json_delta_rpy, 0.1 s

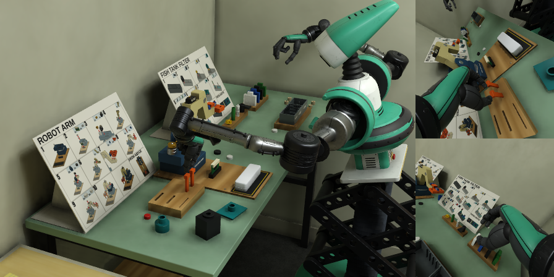R 449 -411 233, 26 45 -85, 85 31 42, 30, tips 15 24 125, 23 69 125, 6 70 125, -10 40 66, -22 39 60. L 484 449 119, 20 -2 -98, 1 100 -2, 12, tips 15 -28 125, 15 -66 126, 6 -43 74, -10 -40 66, -22 -40 60. Base. Camera -161 1858 910, 35 -84 -41, -92 -39 2

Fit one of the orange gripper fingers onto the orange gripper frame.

{"left": {"position": {"x": 1.0, "y": 0.5, "z": 0.0}}}
